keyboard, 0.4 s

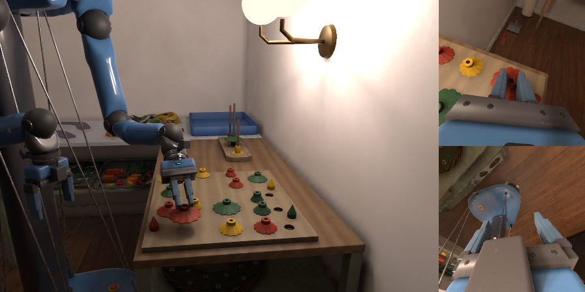R -439 386 721, 0 100 0, -31 0 -95, 94. L -92 380 728, 25 64 -73, -95 0 -32, 24. Base. Camera 1276, 0 29 96, 100 -1 0

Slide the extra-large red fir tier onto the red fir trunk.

L> r9 x24
